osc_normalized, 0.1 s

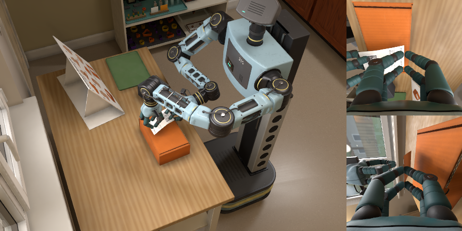R 437 8 148, 96 7 -26, -26 -2 -97, 0, tips 19 -6 130, 19 5 130, -19 6 130, -19 -6 130. L 530 30 167, 0 0 -100, 100 5 0, 0, tips 19 8 130, 19 -9 130, -19 -9 130, -19 7 130. Base. Camera 868 1011 1477, -26 -58 -77, -92 39 1

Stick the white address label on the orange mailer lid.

[0.006, 0.001, -0.013, 0.000, 0.000, 0.000, 1.00, 0.000, 0.000, 0.000, 0.000, 0.000, 0.000, 0.000, 0.000, 0.000, 0.000, 0.000, 0.000, -0.013, -0.016, -0.032, -0.002, 0.000, 0.007, 0.95, 0.000, 0.000, 0.000, 0.000, 0.000, 0.000, 0.000, 0.000, 0.000, 0.000, 0.000, 0.000, 0.000, 0.000, 0.000]
